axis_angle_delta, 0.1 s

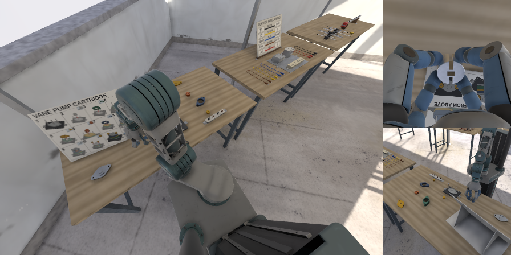R 459 258 80, 21 13 -97, 43 88 21, 34, tips 0 -22 156, 29 0 157, 0 30 157, -23 0 157. Base. Camera 5 134 719, 51 -23 -83, -41 -91 0

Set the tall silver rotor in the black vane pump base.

position: 0.1 -0.8 0.6; rotation: 0.51 -0.44 -0.74 5.4; gripper: 1.9; thumb: 0.0 1.2 -0.6; index: -2.3 0.1 -1.0; middle: 0.1 -2.3 -1.0; ring: 1.9 0.1 -0.9
base: 0.0 0.0 0.0
